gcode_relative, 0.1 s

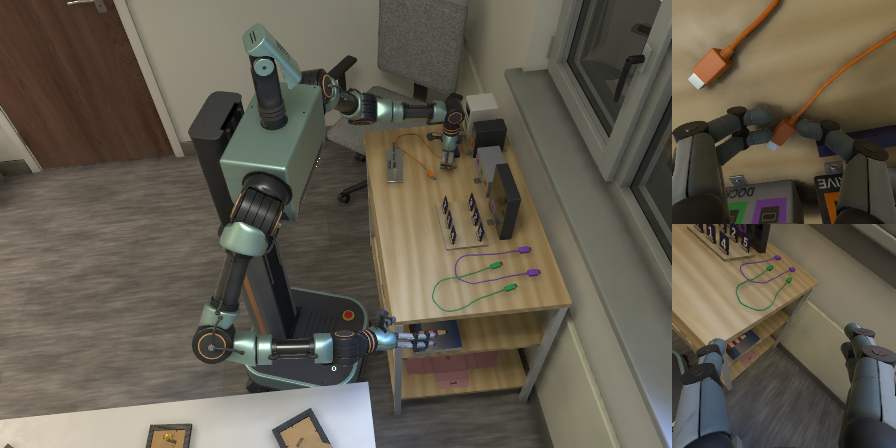R 447 -246 142, 61 62 -49, 79 -47 38, 126, tips 0 -75 146, 12 74 147, -12 74 147. L 453 538 9, -1 -5 -100, -1 100 -5, 25, tips 0 22 129, 12 -20 130, -12 -20 130. Base. Camera 546 -1024 1558, -21 60 -77, 97 25 -8

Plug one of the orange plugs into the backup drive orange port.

T2 G91 G1 X0.1 Y0.0 Z4.3 A0.9 B-2.2 C-2.8 S24.8
